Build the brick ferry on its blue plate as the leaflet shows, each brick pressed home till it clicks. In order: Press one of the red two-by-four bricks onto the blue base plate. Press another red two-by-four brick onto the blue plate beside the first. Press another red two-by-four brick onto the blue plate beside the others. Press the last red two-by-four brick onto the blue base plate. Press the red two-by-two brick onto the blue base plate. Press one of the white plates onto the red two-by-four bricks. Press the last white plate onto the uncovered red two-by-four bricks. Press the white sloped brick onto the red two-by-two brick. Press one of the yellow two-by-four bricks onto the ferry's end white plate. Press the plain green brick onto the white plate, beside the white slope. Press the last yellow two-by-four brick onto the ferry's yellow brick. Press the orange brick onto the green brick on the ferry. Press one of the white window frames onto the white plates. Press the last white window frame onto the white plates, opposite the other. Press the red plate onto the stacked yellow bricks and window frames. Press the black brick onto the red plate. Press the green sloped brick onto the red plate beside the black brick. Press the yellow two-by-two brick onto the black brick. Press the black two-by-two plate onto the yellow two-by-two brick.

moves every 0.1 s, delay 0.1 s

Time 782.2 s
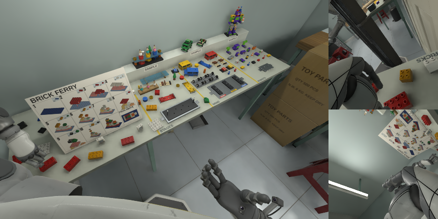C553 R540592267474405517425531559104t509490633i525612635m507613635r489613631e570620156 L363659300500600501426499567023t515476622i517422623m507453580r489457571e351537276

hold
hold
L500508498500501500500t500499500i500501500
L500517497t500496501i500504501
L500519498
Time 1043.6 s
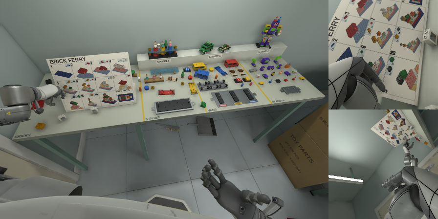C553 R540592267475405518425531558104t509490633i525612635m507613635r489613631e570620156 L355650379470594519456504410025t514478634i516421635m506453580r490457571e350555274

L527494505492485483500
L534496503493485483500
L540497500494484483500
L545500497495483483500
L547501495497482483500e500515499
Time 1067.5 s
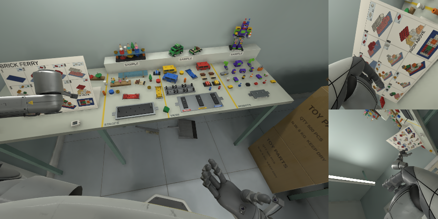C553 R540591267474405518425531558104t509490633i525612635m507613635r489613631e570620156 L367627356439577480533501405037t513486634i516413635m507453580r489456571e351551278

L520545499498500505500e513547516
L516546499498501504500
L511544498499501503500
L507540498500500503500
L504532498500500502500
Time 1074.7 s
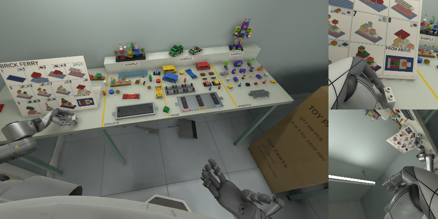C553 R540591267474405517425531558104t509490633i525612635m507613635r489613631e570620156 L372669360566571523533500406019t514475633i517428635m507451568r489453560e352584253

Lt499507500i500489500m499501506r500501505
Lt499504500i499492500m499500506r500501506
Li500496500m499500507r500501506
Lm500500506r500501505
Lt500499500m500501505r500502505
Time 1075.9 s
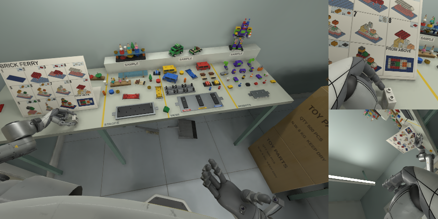C553 R540591267474405517425531558104t509490633i525612635m507613635r489613631e570620156 L372668360566571523533500406028t514480634i516418635m507453580r489457571e352584253

L501486499
L501480500
L502477500
L502485499
hold
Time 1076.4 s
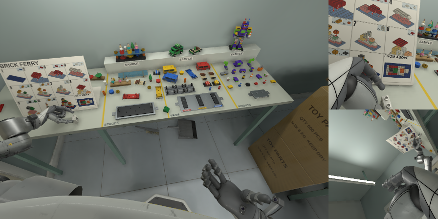C553 R540591267474405517425531558104t509490633i525612635m507613635r489613631e570620156 L372661360566571523533500406028t514480634i516418635m507453580r489457571e350578252

hold
hold
hold
L501491501499506503500i500501500
L502484502499513506500t500498500i500502500
L503484503499519509500t500490499i501510499m500500498r500499498
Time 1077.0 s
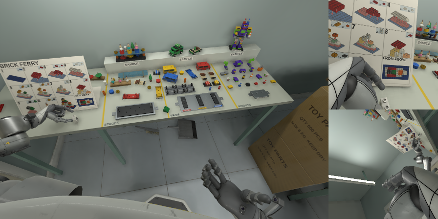C553 R540591267474405517425531559104t509490633i525612635m507613635r489613631e570620156 L372659360566573520530500405028t514480634i516418635m507453580r489457571e349575254

L504488502499523512500t500498500i500502500m500500501r500499500
L503491502499525513500t500494499i500506499m500500499r500500499
L503494501500527513500t499504501i499497501m500500501r500500501
L504496501501527513500
L504497501503527513500
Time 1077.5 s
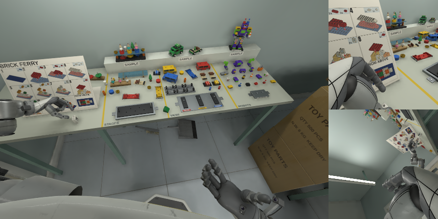C553 R540591267475405518425531558104t509490633i525612635m507613635r489613631e570620156 L373654360552585494487501401019t515474633i516424635m507453579r489456570e349561270

L504497500505527513500i500499500
L504497499505527512500
L504496499506527512500
L504496499508527511500
L504495499509527509500
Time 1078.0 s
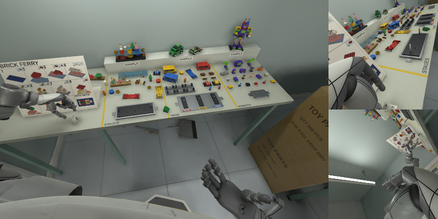C553 R540591267474405518425531558104t509490633i525612635m507613635r489613631e570620156 L374653360520597484436500423025t514478634i516421636m507453580r489456571e352559280

L504495498509526508500
L503496497510525508500
L502496497510523506500
L501499498507518504500
L501503498505513502500
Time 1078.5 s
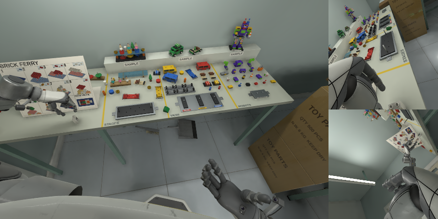C553 R540591267474405518425531558104t509490633i525612635m507613635r489613631e570620156 L374652360501600497408500460025t514478634i516421636m507453580r489456571e353559282

L501503499503507501500
hold
L501499499
hold
L501501498t501497500i500503500
L501511498500501500500t501494500i500506500
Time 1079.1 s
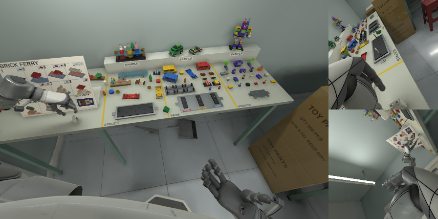C553 R540591267474405518425531558104t509490633i525612635m507613635r489613631e570620156 L374654360499600500405500468025t514478634i516421636m507453580r489456571e353560282

L502521498499502500500
L501523499t501495500i500506500
L501518499500500500500t501496500i500506500
L501510498t501496500i500506500
Lt501496500i500507500
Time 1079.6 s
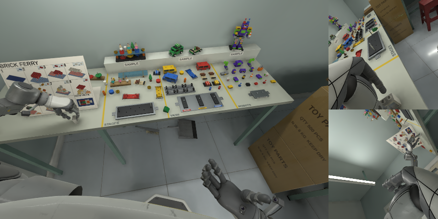C553 R540591267474405518425531558104t509490633i525612635m507613635r489613631e570620155 L374663359500600499405500470014t515471634i516428636m507453580r489456571e355568284

Lt501496500i501507500
Lt501496500i501507500
Lt501496500i501507500
Lt500499500i500503499
Lt501486496i502515494m500500499r500500499
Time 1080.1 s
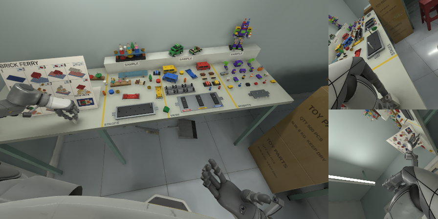C553 R540591267474405518425531558104t509490633i525612635m507613635r489613631e570620156 L374664359500600500405500470005t516466635i517437637m507453580r489456571e355568284

Lt503472489i505528486m500500496r500500497
Lt505462482i508535480
Lt504463483i507534481m500500496r500500497
Lt504463482i507535480m500500497r500500497
Lt504464483m500500497r500500497
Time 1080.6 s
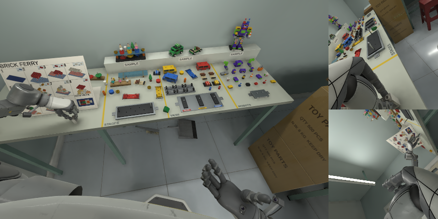C553 R540591267474405518425531558104t509490633i525612635m507613635r489613631e570620156 L374664359500600500405500470002t516464634i517439635m507453576r489456568e355568284

Lt504464483m500500497r500499497
Lt504464483m500500497r500499497
Lt504464483m500500497r500499497
Lt504464483m500500497r500499497
Lt504464483m500500497
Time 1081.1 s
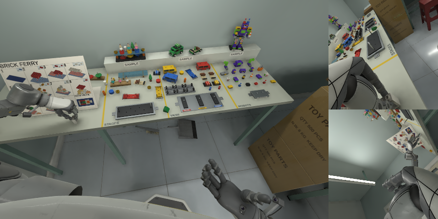C553 R540591267474405518425531558104t509490633i525612635m507613635r489613631e570620156 L374664359500600500405500470002t516464634i518439635m507453571r489455563e355568284

Lt504464483m500499497r500499498
Lt504464483
Lt504464483m500499499r500499499
Lt504464483
Lt504464483
Lt504464483
L501497499t504464483
L501487499t504464483
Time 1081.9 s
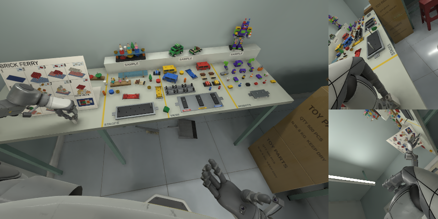C553 R540591267474405518425531558104t509490633i525612635m507613635r489613631e570620156 L374664359500600500405500470003t516464634i518439635m507451568r489453560e355568284

L500475499t504464483
L498463499500497500500t504464483
L496454498500493500500t504464482
L491448497500490500500t504464482
L486447496500489499500t504464483
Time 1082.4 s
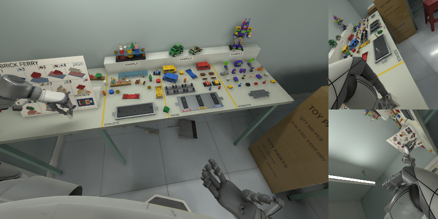C553 R540591267474405518425531558104t509490633i525612635m507613635r489613631e570620156 L373649359499600500406499465003t516464634i518439635m507451568r489453560e352556280

L481448495500487499500t504464483
L478450495500485500500t504464483
L474452495500483500500t504464483
L470454494500482500500t504464483
L467457494500481500500t504464483
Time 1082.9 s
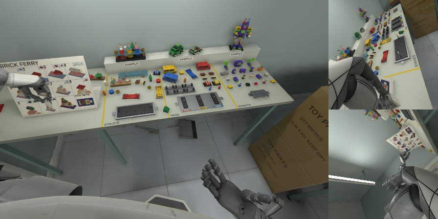C553 R540591267474405517425531558104t509490633i525612635m507613635r489613631e570620156 L360619357500600500421500438003t516464634i518439635m507451568r489453560e351527269

L465459494501480500500t504464483
L462462495501479500500t504464483
L459465495500477500500t504464483
L456470495500476500500t504464483
L454476495500475501500t504464483
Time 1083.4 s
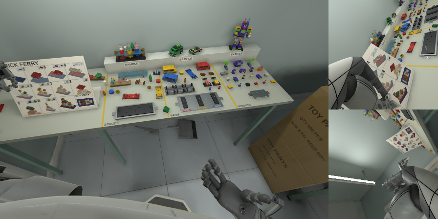C553 R540591267474405517425531558104t509490633i525612635m507613635r489613631e570620156 L338599355501600500452501412003t516464634i518439635m507451568r489453560e357509264

L457484496500477501500t504464483
L464491498501480501500t504464483
L479496499500488501500t504464483
L494499499500496501500t504464483
Lt504464483
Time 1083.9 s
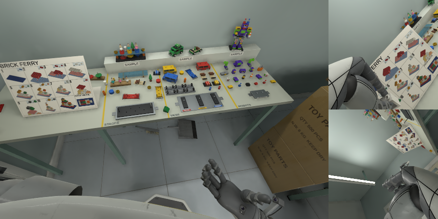C553 R540591267474405517425531558104t509490633i525612635m507613635r489613631e570620156 L320592353500600501484501401003t516464634i518439635m507451568r489453560e358507264

Lt504464483
Lt504464483
Lt504464483
Lt504464483 B500502499
Lt504464483 B499508495
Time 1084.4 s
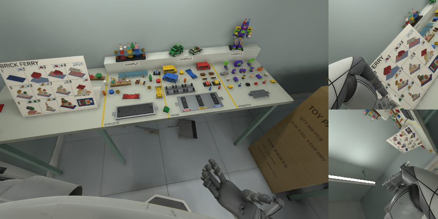C553 R540591267475405517425531558104t509490633i525612635m507613635r489613631e570620156 L320593353500600501484501401003t516464634i518439635m507451568r489453560e358507264

Lt504464483 B499517490
Lt504464483 B498526485
R497499500 Lt504464483 B498534481
Lt504464483 B497541476
L499500500t504464483 B497548472
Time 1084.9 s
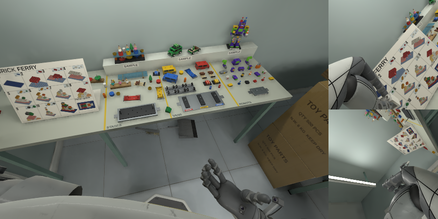C553 R540591267474405517425531558104t509490633i525612635m507613635r489613631e569620156 L320593353500600501484501401003t516464634i518439635m507451568r489453560e357507264

Lt504464483 B497553469
Lt504464483 B497556468
Lt504464483 B497558466
Lt504464483 B497559465
Lt504464483 B496560465
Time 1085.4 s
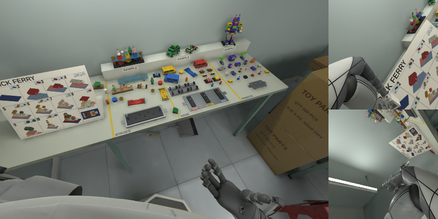C553 R540591267474405517425531559104t509490633i525612635m507613635r489613631e570620156 L320593354500600501484501401003t516464634i518439635m507451568r489453560e358507264

Lt504464483 B496558466
Lt504464483 B497555468
Lt504464483 B497551471
Lt504464483 B497545474
Lt504464483 B498538477
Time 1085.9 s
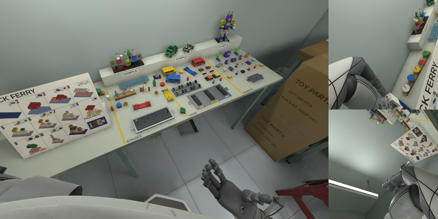C553 R541591267474405518425531558104t509490633i525612635m507613635r489613631e574620156 L321593353500600501484501401003t516464634i518439635m507451568r489453560e361507262

Lt504464483 B498531481
Lt504464483 B498524486
Lt504464483 B499515492
Lt504464483 B500506497
Lt504464483
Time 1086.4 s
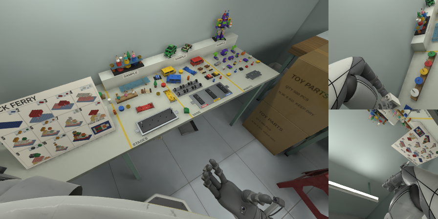C553 R541591267474405518425531559104t509490633i525612635m507613635r489613631e571620156 L321593353500600501484501401003t516464634i518439635m507451568r489453560e360506263

Lt504464483
Lt504464483
Lt504464483
Lt504464483
Lt504464483
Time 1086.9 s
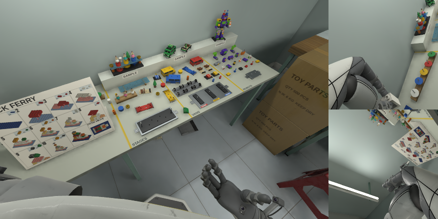C553 R540591267474405517425531558104t509490633i525612635m507613635r489613631e570620156 L320593353500600501484501401003t516464634i518439635m507451568r489453560e358507264

Lt504464483
Lt504464483
Lt504464483
L498500499500498500500t504464483
L484504499500491500500t504464483
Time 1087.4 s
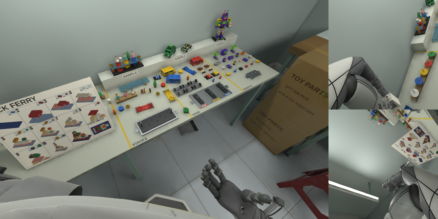C553 R540591267474405517425531558104t509490633i525612635m507613635r489613631e570620156 L320593353500600501485501401003t516464634i518439635m507451568r489453560e358507264

L470511499500483500500t504464483
L464523500500479500500t504464483
L464535500500479500500t504464483
L471544500500482500500t504464483
L479548500500486501500t504464483
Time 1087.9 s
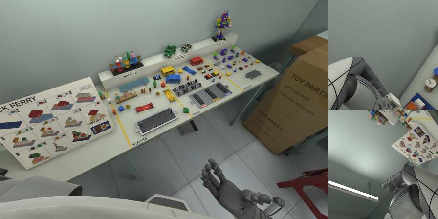C553 R540591267474405518425531558104t509490633i525612635m507613635r489613631e570620156 L303608353501600500519500402003t516464634i518439635m507451568r489453560e353521266

L486551500500489501500t504464483
L490552500500492501500t504464483
L494551500500494501500t504464483
L497547500501495501500t504464483
L499539499t504464483
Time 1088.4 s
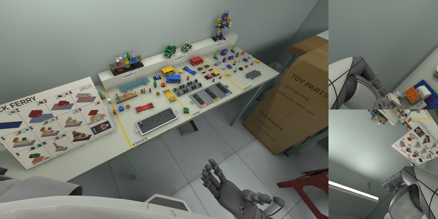C553 R540591267474405518425531558104t509490633i525612635m507613635r489613631e570620156 L297636354501600500533500406003t516464634i518439635m507451568r489453560e349544268

L500529499500499501500t504464483
L501515499t504464483
Lt504464483
Lt504464483
Lt504464483
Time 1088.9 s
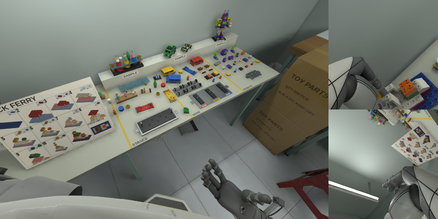C553 R540591267474405518425531558104t509490633i525612635m507613635r489613631e570620156 L297644354500600500534500406003t516464634i518439635m507451568r489453560e348551269

Lt504464483
L501499500t504464483
L501501500501498500500t504464483
L501504501502495501500t504464483
L500507501502494501500t504464483
L501510501t504464483
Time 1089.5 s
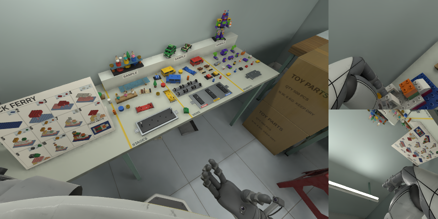C553 R540591267474405517425531558104t509490633i525612635m507613635r489613631e570620156 L297646354499600502538502408003t516464634i518439635m507451568r489453560e348552269

L501512500t504464483
L500513499t504464483
L500512499t504464483
L501511499t504464483
L501508499t504464483
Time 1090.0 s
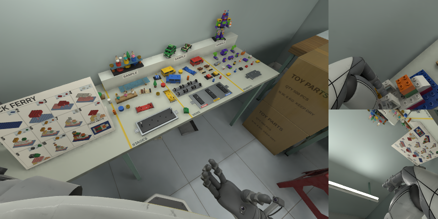C553 R540591267474405517425531558104t509490633i525612635m507613635r489613631e570620156 L297653354499600502540502408003t516464634i518439635m507451568r489453560e349559270

Lt504464483
Lt504464483
L502499499t504464483
Lt504464483
L501499499t504464483
